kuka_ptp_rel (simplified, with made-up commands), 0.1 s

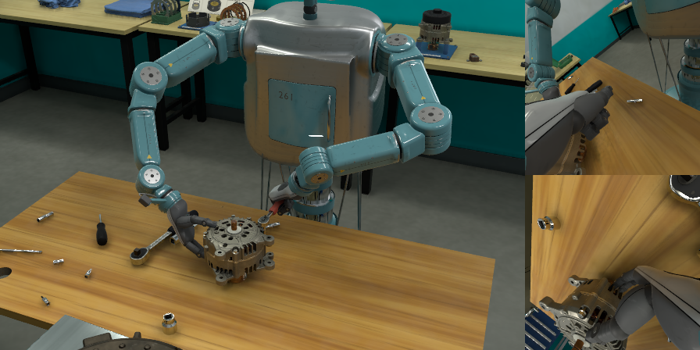R joints 88 28 -126 65 0 36 -111, 572 -71 94, 12 99 0, 2 0 -100, 80, tips 21 -1 125, 22 94 125, 3 94 125. L joints 81 33 -93 92 104 -58 -44, 426 71 97, -13 10 -99, 13 99 8, 0, tips 54 -100 78, 24 -43 56, 5 -40 53. Torso joints 289. Base. Camera 1671 512 958, -81 -33 -48, -38 93 -1

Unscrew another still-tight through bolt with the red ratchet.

R: PTP_REL {A1 0.03, A2 0.03, A3 -0.01, A4 0.10, A5 -0.01, A6 -0.07, A7 0.00}
R: GRIP(64.8)
L: PTP_REL {A1 1.00, A2 -1.33, A3 -2.13, A4 2.56, A5 -8.45, A6 4.65, A7 15.70}
